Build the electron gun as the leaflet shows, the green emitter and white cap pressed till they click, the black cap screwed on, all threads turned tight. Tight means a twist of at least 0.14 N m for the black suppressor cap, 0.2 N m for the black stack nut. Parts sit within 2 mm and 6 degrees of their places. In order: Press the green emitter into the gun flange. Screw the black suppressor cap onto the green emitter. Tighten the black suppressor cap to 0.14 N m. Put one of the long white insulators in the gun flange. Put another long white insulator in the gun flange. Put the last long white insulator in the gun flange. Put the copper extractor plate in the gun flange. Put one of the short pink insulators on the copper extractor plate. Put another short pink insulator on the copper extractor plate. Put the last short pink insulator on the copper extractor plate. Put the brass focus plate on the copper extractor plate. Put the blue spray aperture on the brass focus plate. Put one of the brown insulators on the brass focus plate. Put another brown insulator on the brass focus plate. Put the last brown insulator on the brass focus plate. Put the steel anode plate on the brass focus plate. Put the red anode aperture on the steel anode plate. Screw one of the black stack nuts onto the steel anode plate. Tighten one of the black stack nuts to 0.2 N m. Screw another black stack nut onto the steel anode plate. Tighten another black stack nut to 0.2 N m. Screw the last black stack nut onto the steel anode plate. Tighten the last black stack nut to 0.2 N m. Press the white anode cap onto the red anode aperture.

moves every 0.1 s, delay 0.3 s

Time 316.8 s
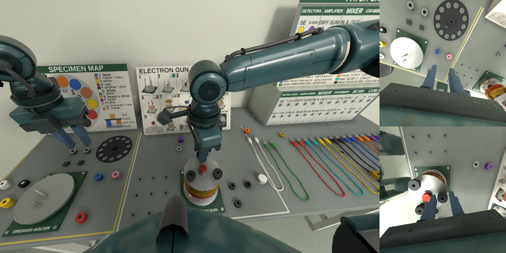C542 R504581309499600500464500593030e577510308 L422571309501600499597500525029e368533260

R500500500500444500500
R500500500500445500500e501509503
R500500500501445500500
R500500500501445500500
R500501500500445500500e500508502
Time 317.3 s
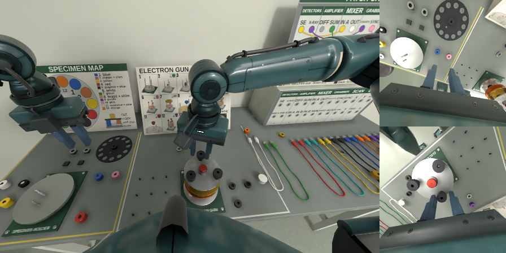C542 R504581309499600499402499519030e579516310 L422571309501600499597500525029e368533260

R500500501500448500500
R500500500500467500500
R500500500500491500469
R500500500500519500500
R500500500500541500500e498492498
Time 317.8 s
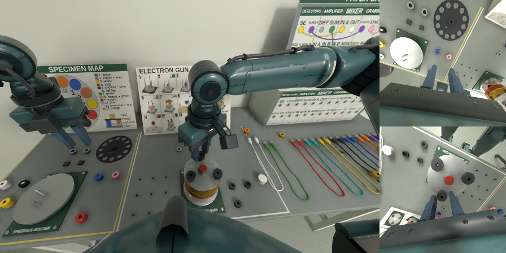C542 R504581309499600500430499428030e579521311 L422571309501600499597500524029e368533260

R499500499500552500500
R499500498500554500500
R499500498500553500500e498490498
R498500498499553501500
R498500498499554501500e498490497
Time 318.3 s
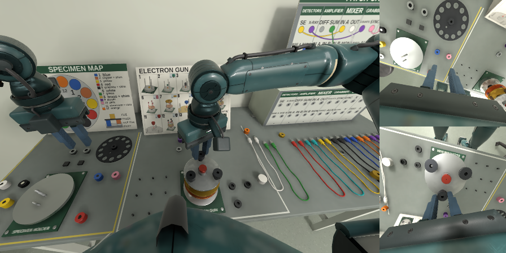C542 R504581309499600500409500459024e579519310 L422571309501600499597500525029e368533259

R497500498500554501500
R496500498500553501500e497489497
R496500498500553501500e497489497
R496500498500554502500e497489496
R495500499500554502500e497489496
